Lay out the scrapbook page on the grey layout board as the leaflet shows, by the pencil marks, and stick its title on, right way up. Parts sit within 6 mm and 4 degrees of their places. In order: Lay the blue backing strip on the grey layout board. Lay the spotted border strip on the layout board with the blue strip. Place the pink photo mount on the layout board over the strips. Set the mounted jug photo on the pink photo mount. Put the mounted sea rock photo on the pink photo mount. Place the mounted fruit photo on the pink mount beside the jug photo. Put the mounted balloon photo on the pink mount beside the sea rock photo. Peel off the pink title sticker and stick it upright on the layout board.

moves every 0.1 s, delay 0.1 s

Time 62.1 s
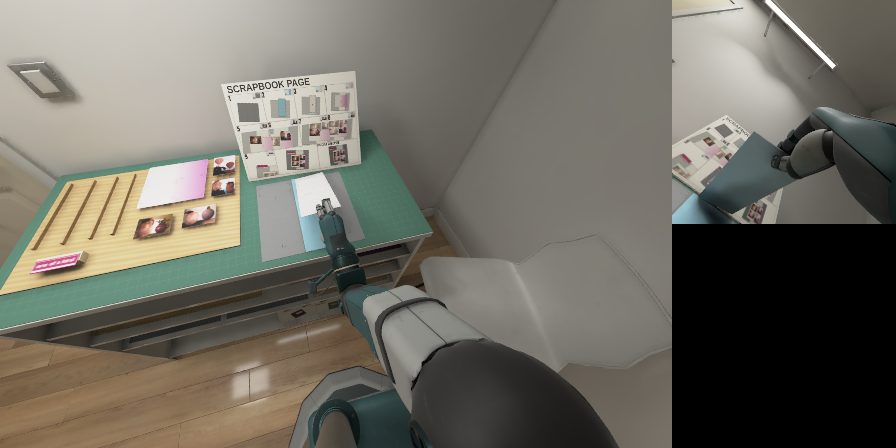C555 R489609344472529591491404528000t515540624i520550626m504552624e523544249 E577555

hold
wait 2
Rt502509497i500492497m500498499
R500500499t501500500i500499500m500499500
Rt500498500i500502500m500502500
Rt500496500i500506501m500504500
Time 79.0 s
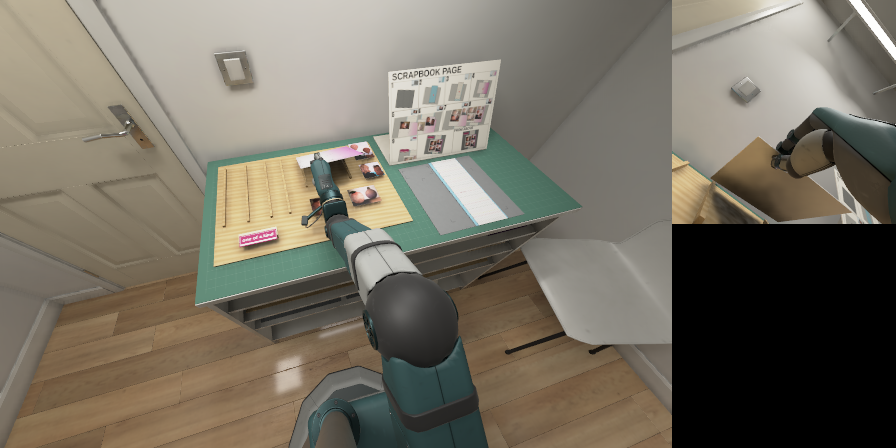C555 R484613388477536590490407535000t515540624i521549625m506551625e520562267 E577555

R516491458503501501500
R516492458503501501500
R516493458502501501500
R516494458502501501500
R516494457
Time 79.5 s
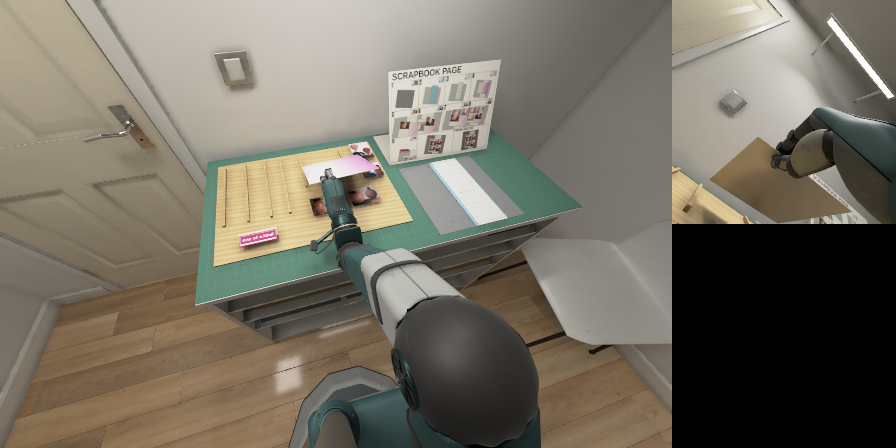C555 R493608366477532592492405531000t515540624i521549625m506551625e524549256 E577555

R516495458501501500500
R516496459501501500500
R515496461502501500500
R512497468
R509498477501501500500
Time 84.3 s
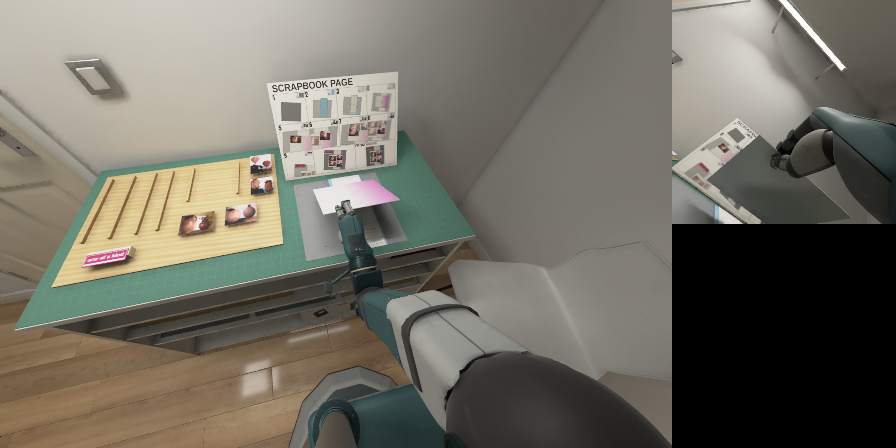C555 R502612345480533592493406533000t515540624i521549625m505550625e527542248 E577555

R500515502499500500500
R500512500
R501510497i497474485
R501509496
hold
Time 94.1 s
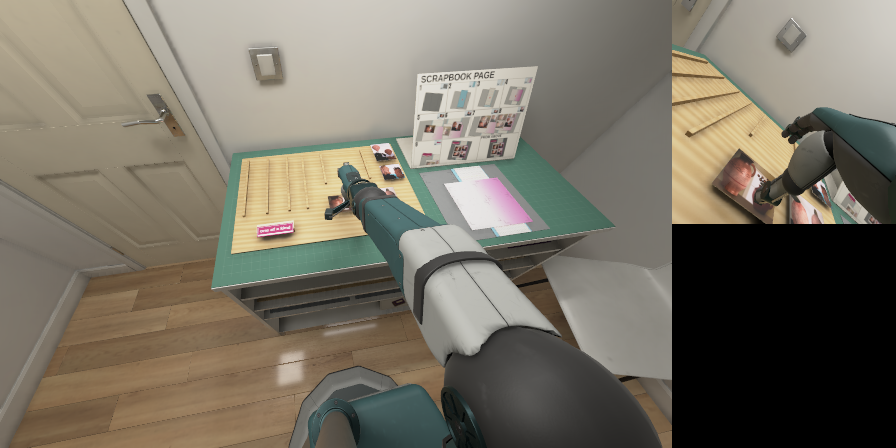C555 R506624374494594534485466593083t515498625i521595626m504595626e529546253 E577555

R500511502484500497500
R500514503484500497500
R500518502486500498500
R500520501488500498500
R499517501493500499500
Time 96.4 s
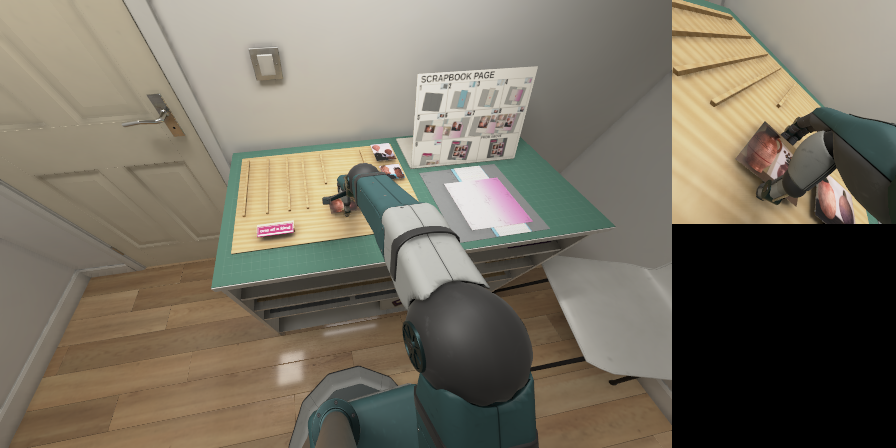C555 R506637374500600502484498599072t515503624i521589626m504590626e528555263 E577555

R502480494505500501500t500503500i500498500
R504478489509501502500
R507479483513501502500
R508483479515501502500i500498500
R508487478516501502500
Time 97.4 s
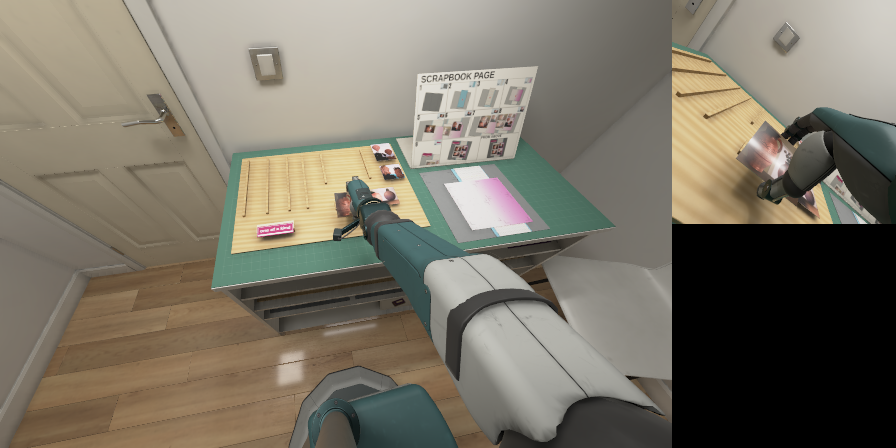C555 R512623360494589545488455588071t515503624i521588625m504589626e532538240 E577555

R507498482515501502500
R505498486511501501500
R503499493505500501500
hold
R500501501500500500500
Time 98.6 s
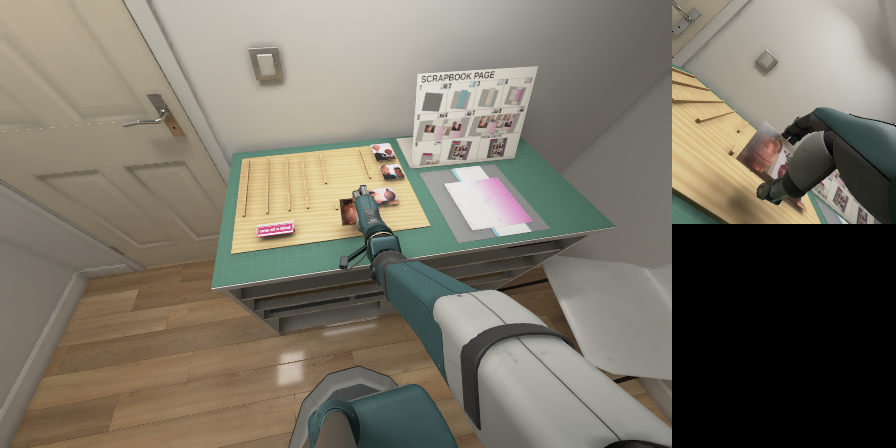C555 R515621353492577564491436576071t515503624i521588625m504589626e533536237 E577555

hold
B503500502
B513500507
B527500513
R502501500 B540501518
B550501523
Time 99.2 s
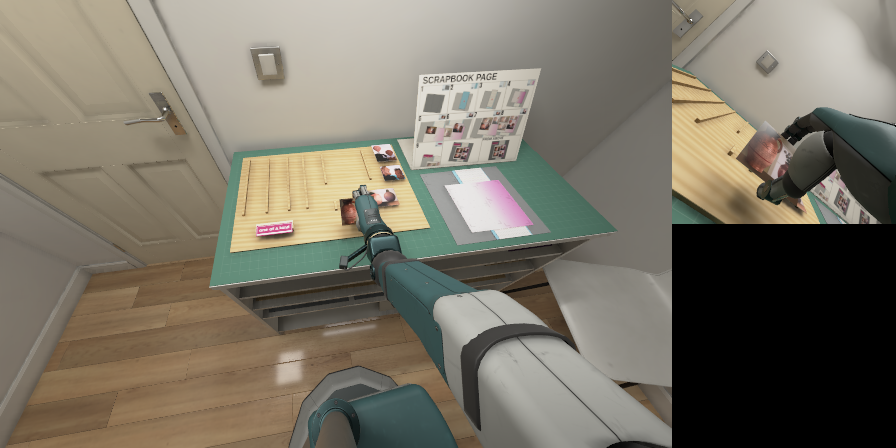C555 R515621353492577564491436576071t515503624i521588625m504589626e536536237 E577555

R499500500 B557501526
B561501528
B561502529
B558501528
B550501523
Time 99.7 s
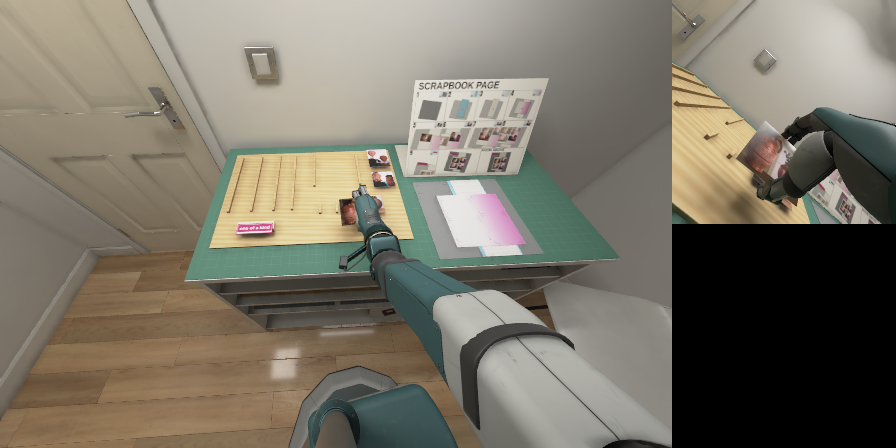C555 R515621353492577563490436576071t515503624i521588625m504589626e536536237 E577555

B539501519
B527500514
R500500499 B513500505
B508500499
B516500494
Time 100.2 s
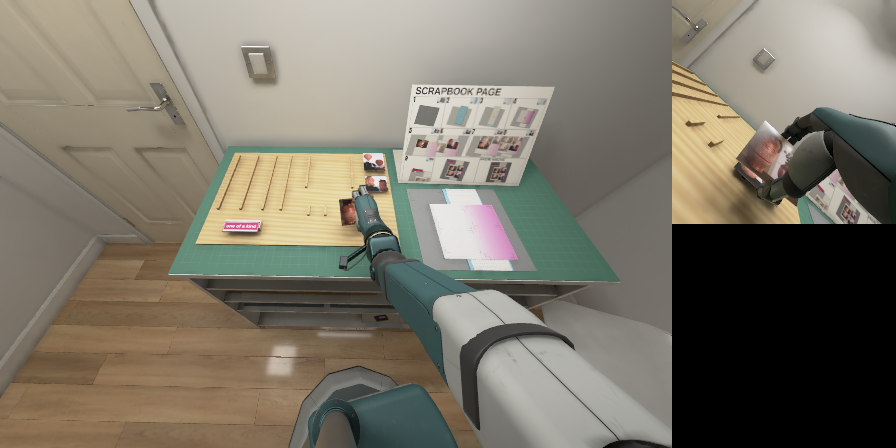C555 R515621352492577563491436576071t515503624i521588625m504589626e532536237 E577555

B531500489
R503500501 B544499483
B553499478
R500500500 B559499477
B562499477
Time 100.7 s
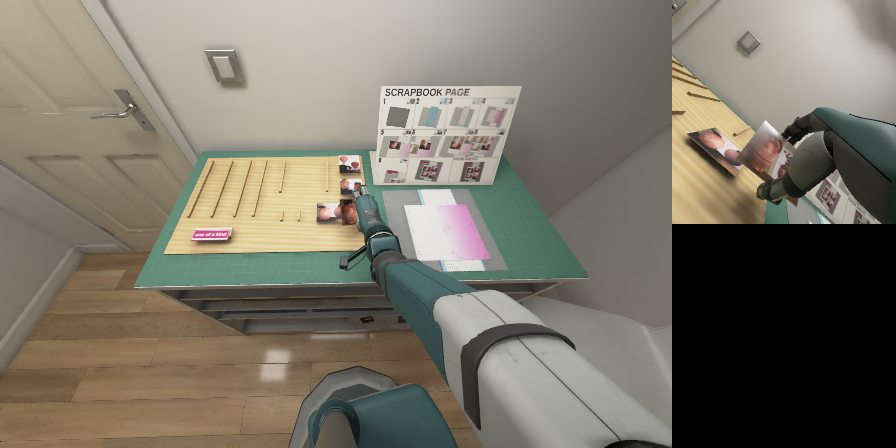C555 R515621353492577563491436576071t515503624i521588625m504589626e537536237 E577555

B561499476
B555499478
B547499481
B536499486
B523500492
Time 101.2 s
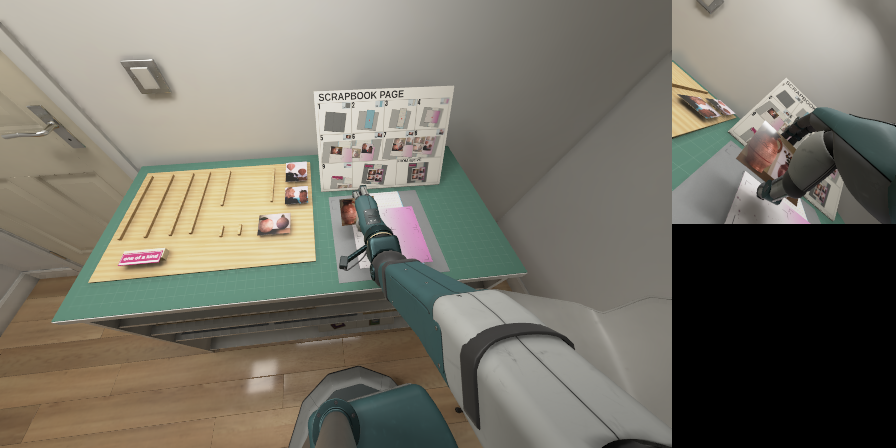C555 R515621353492577563491436576071t515503624i521588625m504589626e535536237 E577555

B510500498
R498499499
hold
hold
R500500500499500500500
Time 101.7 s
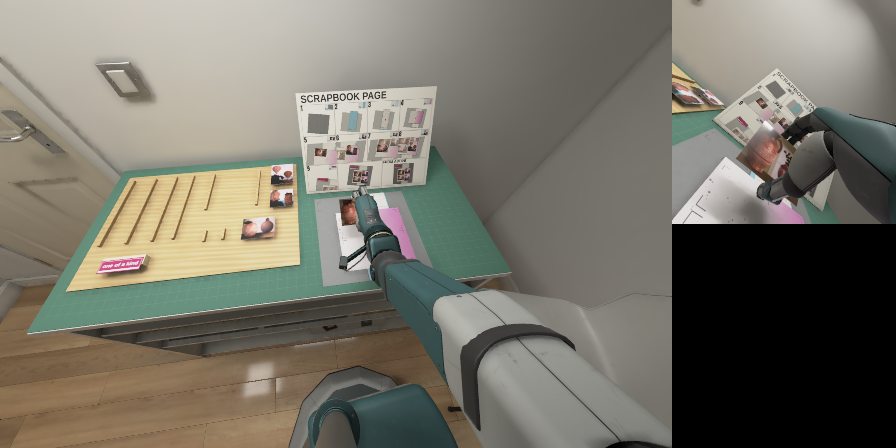C555 R515621352492577563490436576071t515503624i521588625m504589626e533536237 E577555

R500502501493500499500
R500503502487500498500
R501504502484500498500
R501505502482500498500
R501505502482500498500
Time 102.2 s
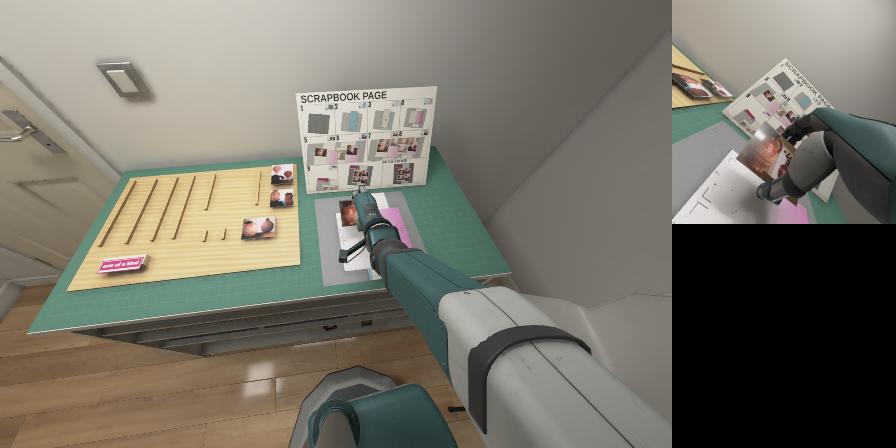C555 R515623353494588548489452587071t515503624i521588625m504589626e533535235 E577555

R500506502482500498500
R500508502483500498500
R500510503483500498500
R501513503483500497500
R501516503484500498500
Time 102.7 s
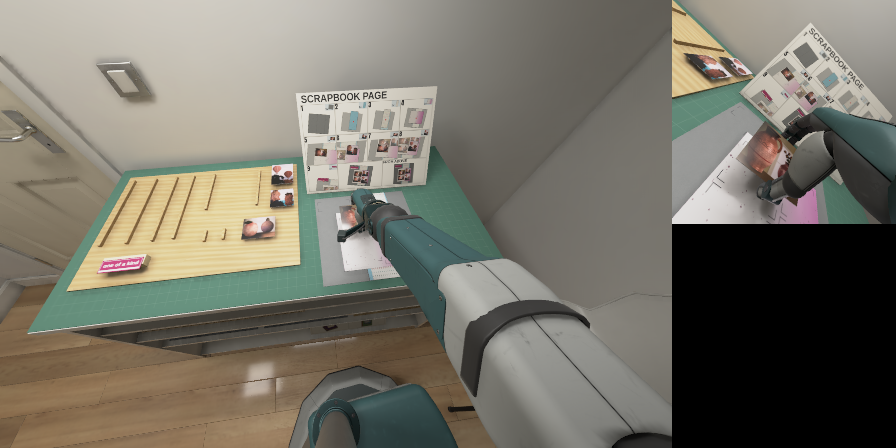C555 R515628353497598520488480597071t515503624i521588625m504589626e533537239 E577555

R500517501488500499500
R500516501493500499500
R500513500
R500509500
R500505500
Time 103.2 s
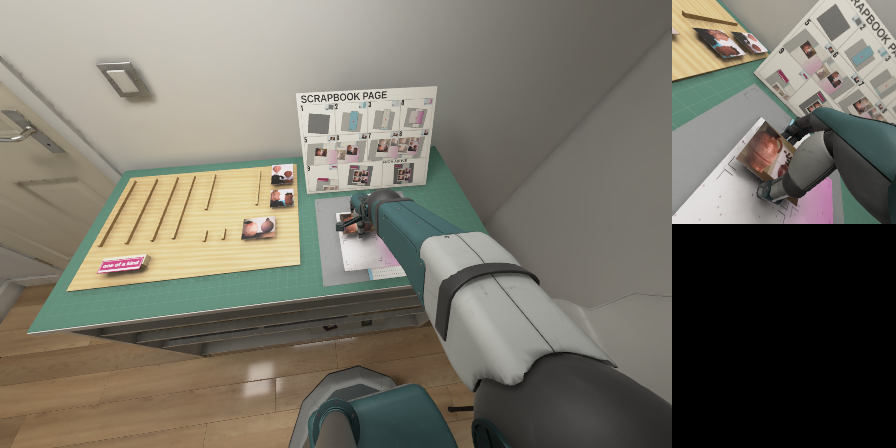C555 R515636353500600501488499599071t515503624i521588625m504589626e532542247 E577555

hold
hold
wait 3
R501499499
R502499499
hold
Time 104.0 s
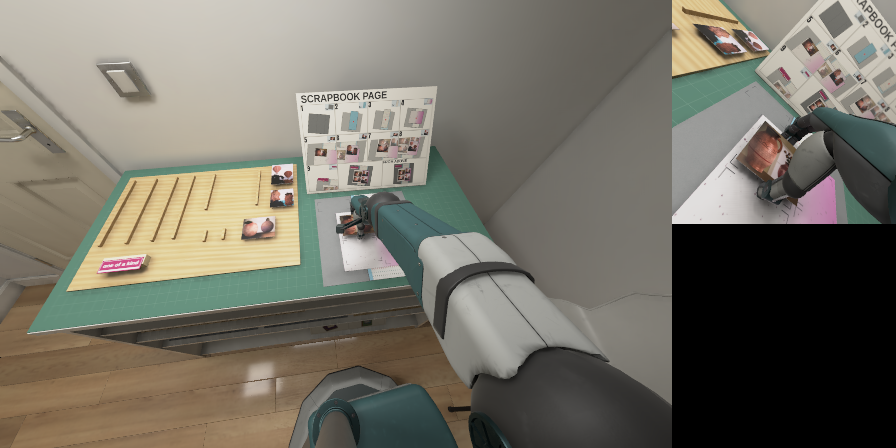C555 R516637353500600502488498599071t515503624i521588625m504589626e532542247 E577555

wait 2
R500500500t500501500
Rt499500500i500499500
Rt500498500i500502500m500502500
Rt500496500i500505500m500505500
Rt500494500i500508500m500507500
Rt500496500i500506500
Rt500499500
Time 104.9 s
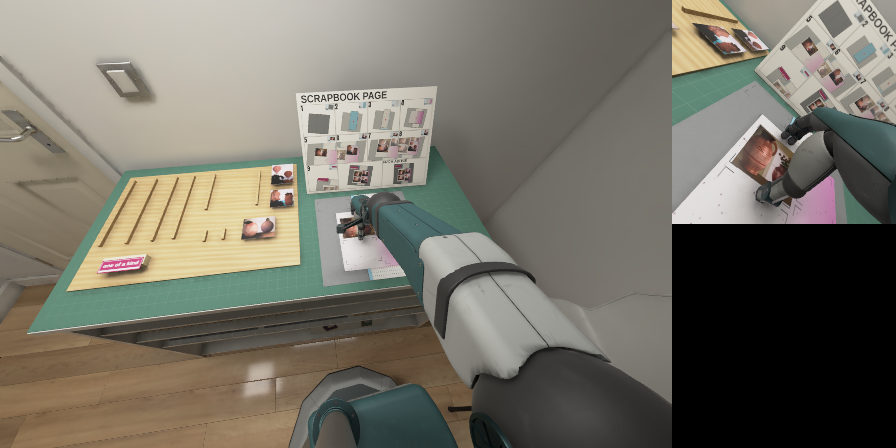C555 R516637353500600502488498599082t515497624i521594625m504594626e532542247 E577555

hold
R500499500
hold
R500497500
R500494500
R499487501501500500500
R497478503504500501500
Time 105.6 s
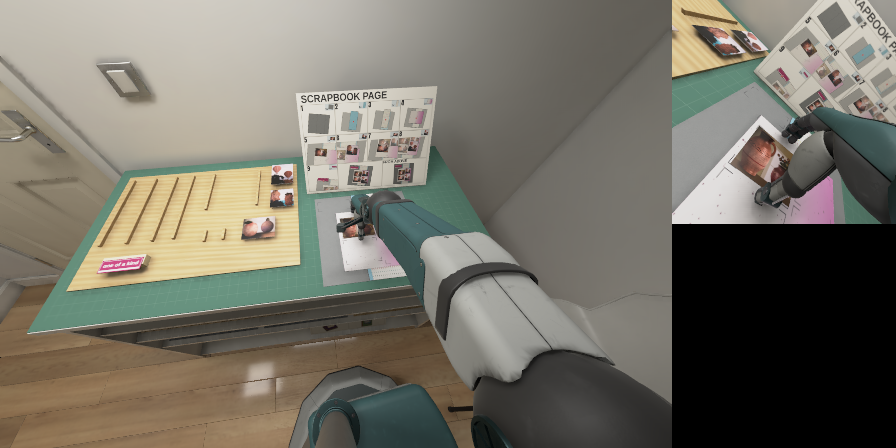C555 R516635353500600502488498599083t515497624i521596625m504596626e532541246 E577555

R495474505509499501500
R492475509514498502500
R490480511516498502500
R489485513517498503500
R489490513518499503500
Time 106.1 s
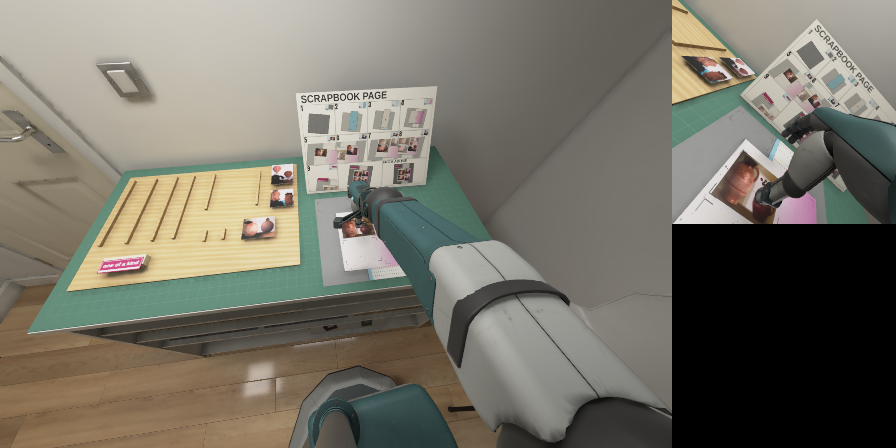C555 R512624358498598520486480597083t515497624i521596625m504596626e532538242 E577555

R489493513519499503500
R488495512519498503500
R488496513518498503500
R489498513518499503500
R490499512517499503500
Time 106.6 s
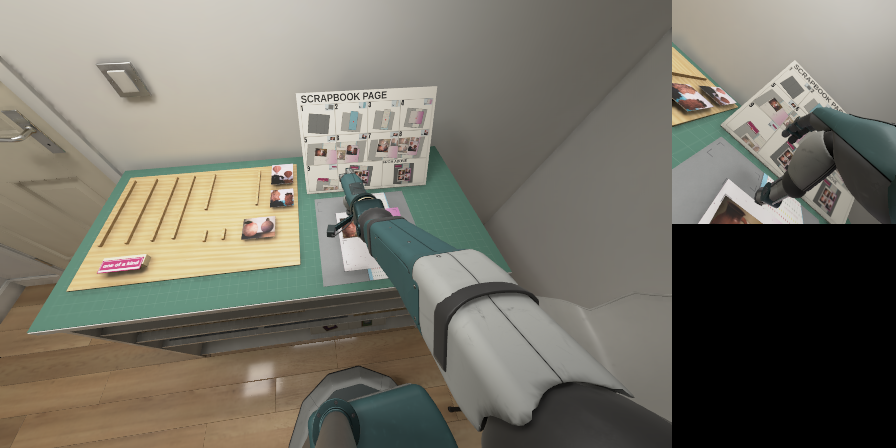C555 R506619367491584554486445583083t515497624i521596625m504596626e530540245 E577555

R492500509513499503500
hold
R498500501502500500500
hold
hold
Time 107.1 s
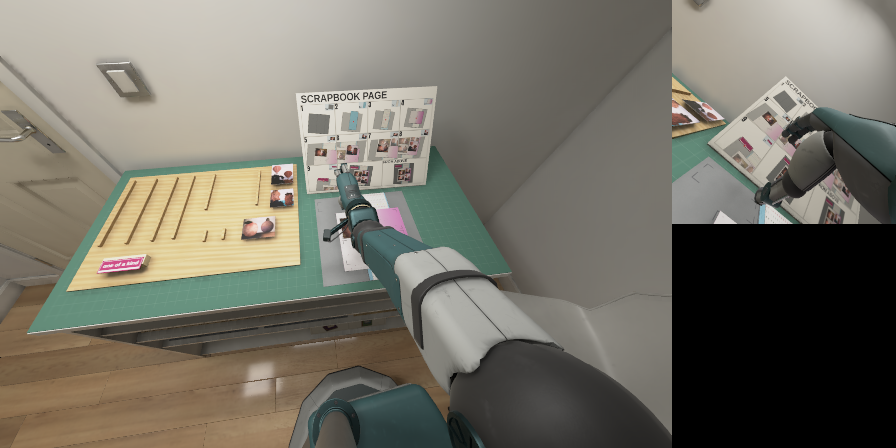C555 R503619370488574566486433573083t515497624i521596625m504596626e529543248 E577555

B496500497
B484500491
B468501482
R498499499 B455501475
R500499499 B450501474
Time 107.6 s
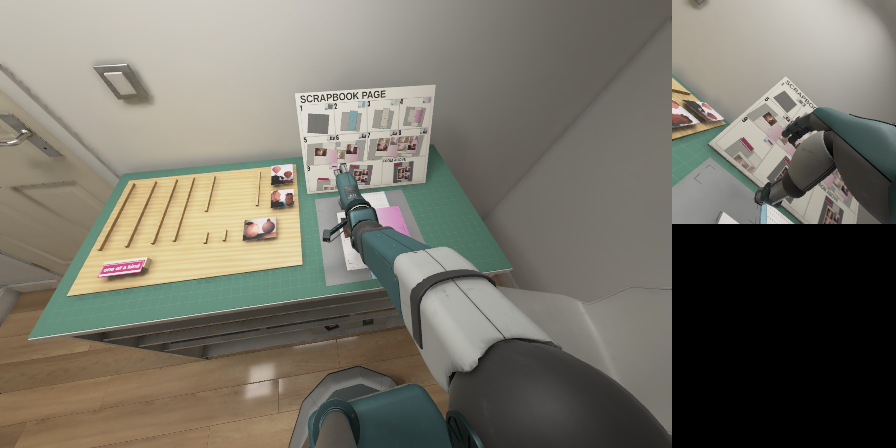C555 R502619370488575566486433573083t515497624i521596625m504596626e528543248 E577555

R501500500 B451501475
B461501478
B477500487
B489500497
R501500500 B485500504
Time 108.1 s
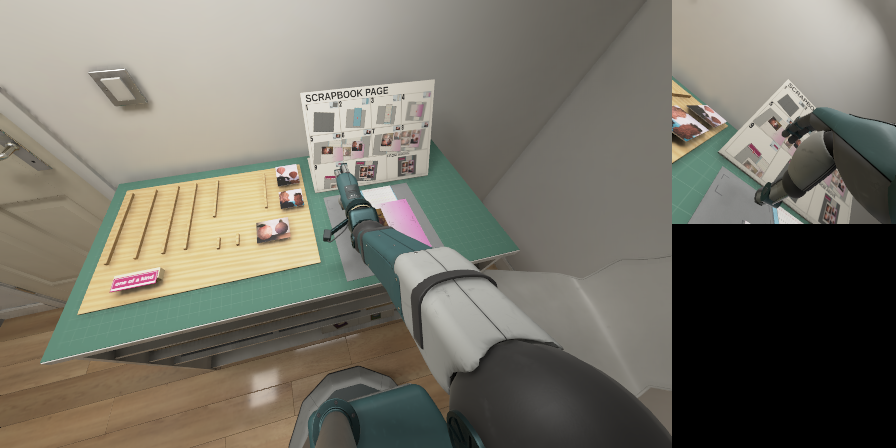C555 R503618370489575566486433573083t515497624i521596625m504596626e530542248 E577555

B470500508
B456500511
B449499513
B451499513
B460500509
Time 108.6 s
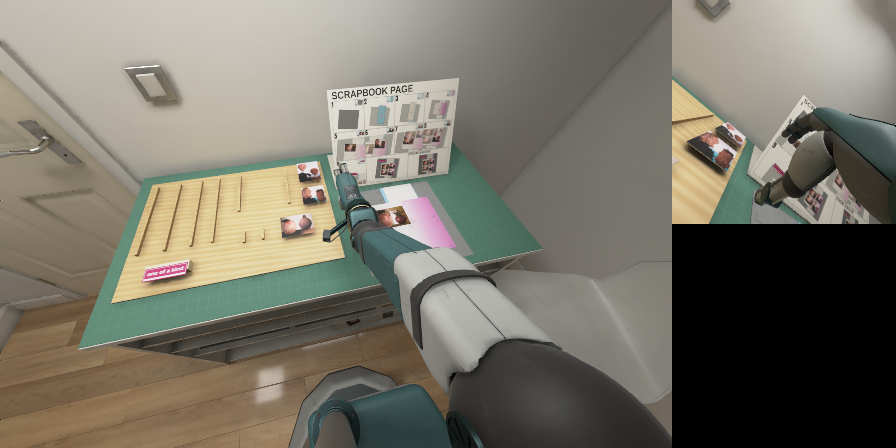C555 R503619370488575566486433573083t515497624i521596625m504596626e527542248 E577555

B475500504
hold
hold
hold
hold
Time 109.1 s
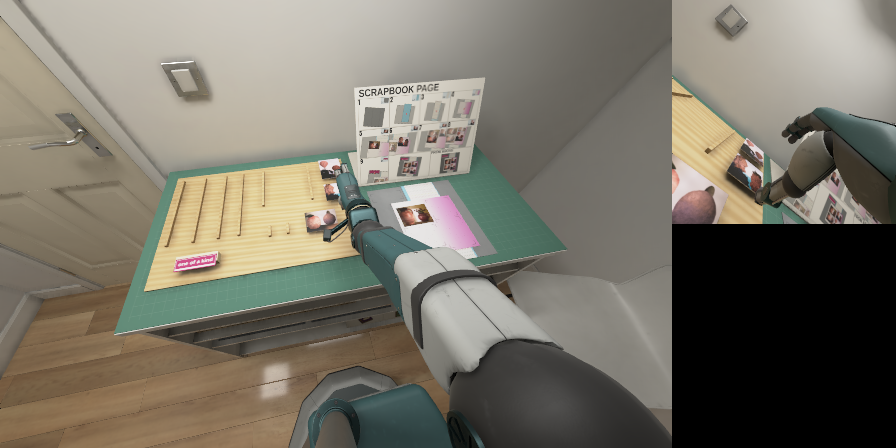C555 R503619370488575566486433573083t515497624i521596625m504596626e529543248 E577555

R498502506493500499500
R498504513487500498500
R497505516484500497500
R496505515484500497500
R496506515483500497500
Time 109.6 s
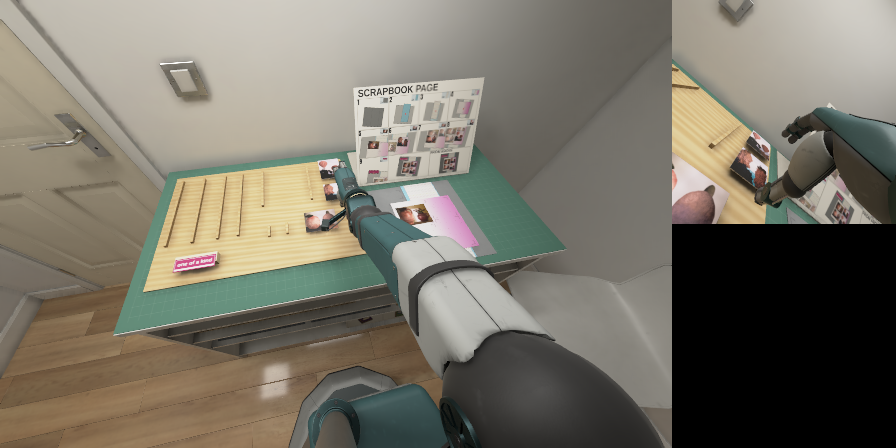C555 R502621375491586551484449584083t515497624i521596625m504596626e528545252 E577555

R497507516483500497500
R497508516484500497500
R497509515484500497500
R496511515484500497500
R495514515484500497500
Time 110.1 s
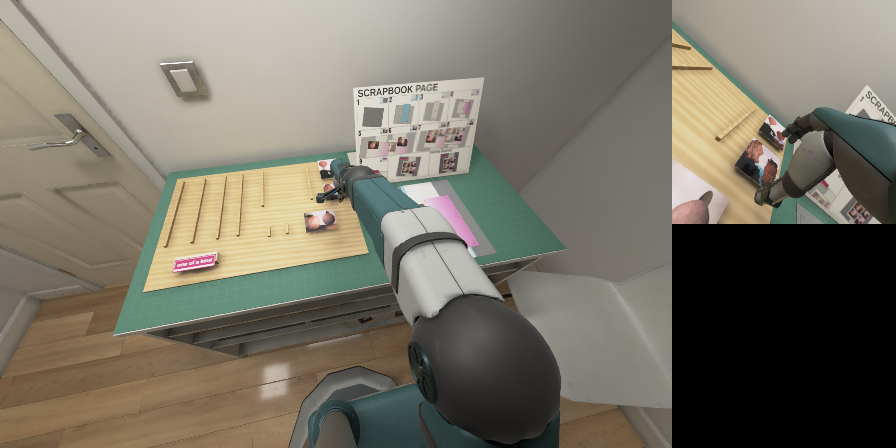C555 R500626382496597522482478596083t515497624i521596625m504596626e526555263 E577555

R496518514486499497500
R497520511489500498500
R499517506493500499500
R500512502
R500508500
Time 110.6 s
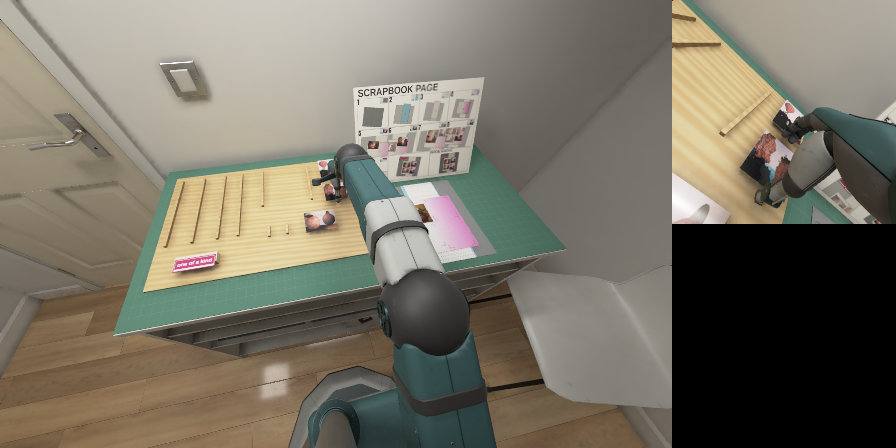C555 R499635387500600501482499598083t515497624i521596625m504596626e524569273 E577555

R500507500
hold
hold
hold
Rt500507501i500495500m500496500
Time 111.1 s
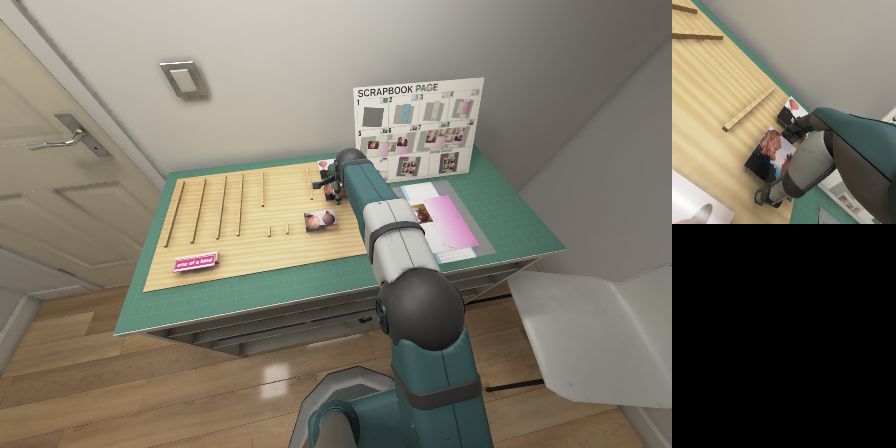C555 R499638387500600502482498598083t515497624i521596625m504596626e524569273 E577555

hold
Rt500506500i500495500m500495500
Rt500501500i499500500m500500499
Rt500502500i500498500m500499500
Rt500503500
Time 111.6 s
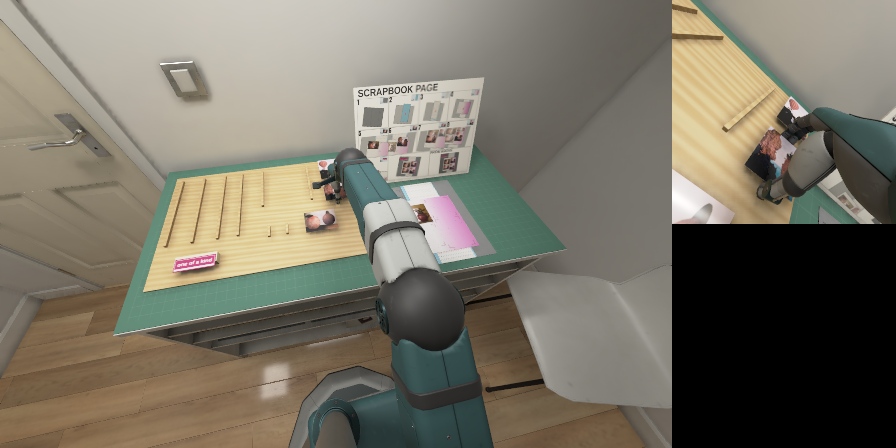C555 R499637387500600502482498598074t515502624i521592625m504592625e524569273 E577555

R500498499i500497500
R500495499m500499500
R501488497502500500500i500497500m500499500
R503480492505500501500m500498500
R505477484509500502500t500503500
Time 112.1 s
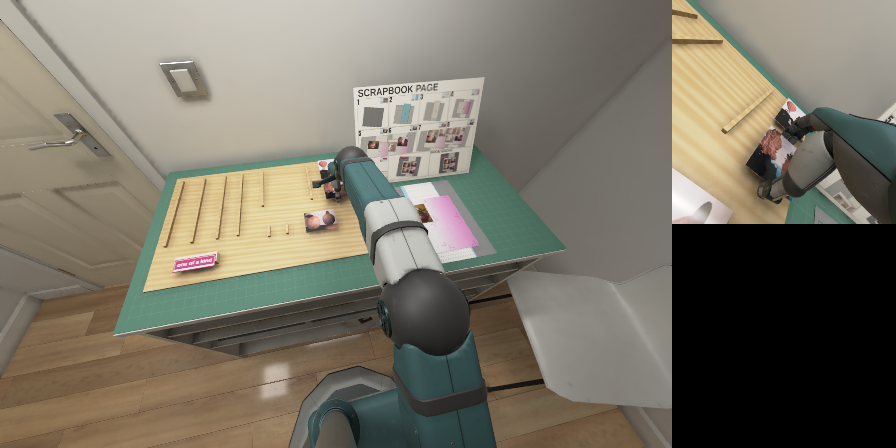C555 R499634386499600504481496598072t515503624i521590625m504591625e524567272 E577555

R507479475513500503500
R508483470516500503500
R509487468517500503500
R509491468517501503500t500502500
R509493468517501503500i500499500
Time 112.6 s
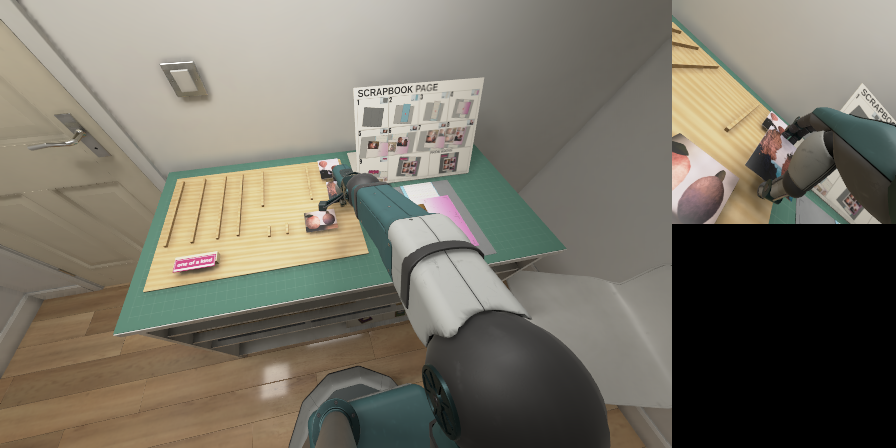C555 R503624372494594534483466592071t515503624i521589625m504590626e529544251 E577555

R509495468517501503500
R509496469516501503500t500502500
R509497471515501503500m500500499
R507498475514500502500t500501500
R505499482510500501500
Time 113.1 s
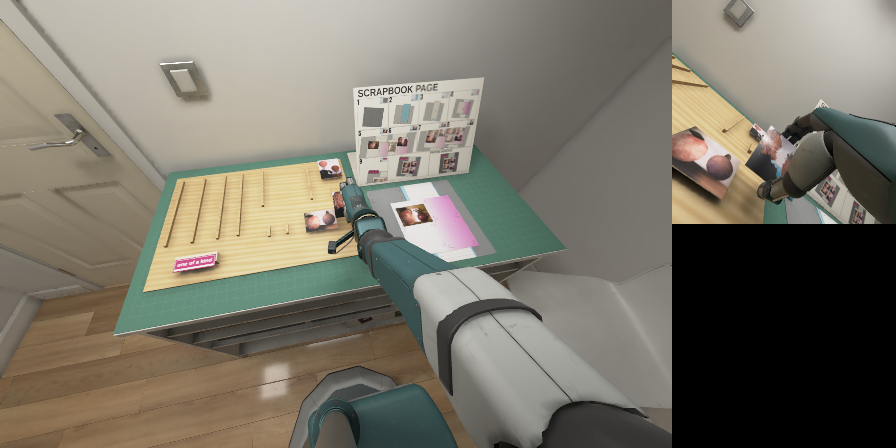C555 R507621358490581558487441580072t515503624i521590625m504590625e531538241 E577555

R502501492505500501500
R501501499
hold
hold
Ri500499500
hold
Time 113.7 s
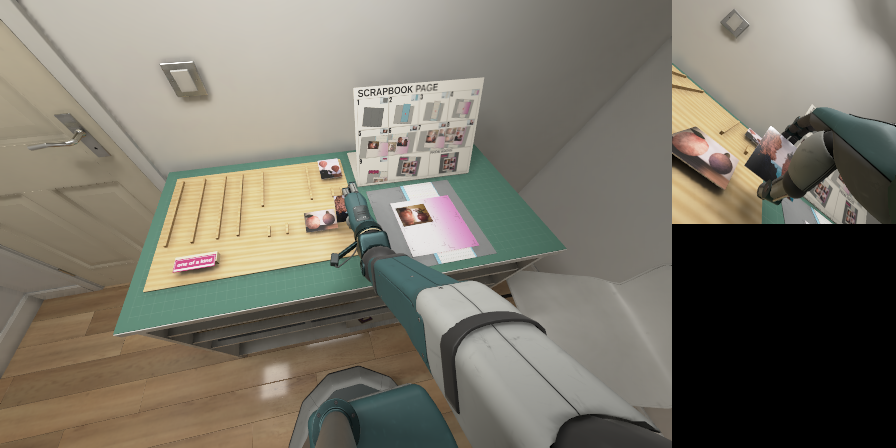C555 R508621355489576564487436575072t515503624i521590625m504591625e531537239 E577555

R499500500
hold
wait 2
R501500500 B504500500
B515500499
B530500497
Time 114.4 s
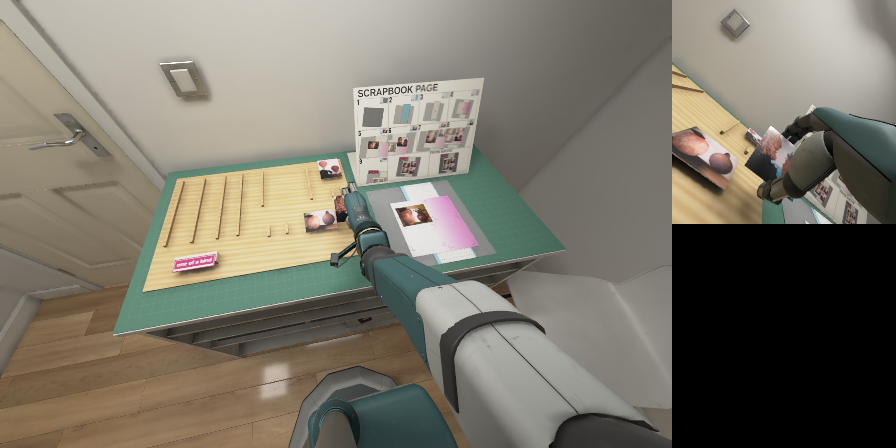C555 R508621355490576564487436575072t515503624i521590625m504591625e532537239 E577555

B543500494
B552500492
B557499492
B556499493
B550500495
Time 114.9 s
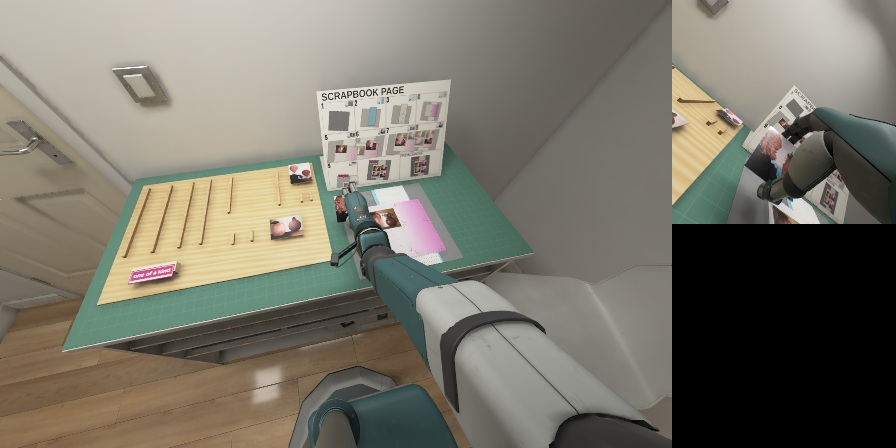C555 R508621355489576564487436575072t515503624i521590625m504591625e528537238 E577555

B539500497
B525500497
B512500498
B511500502
B523500506
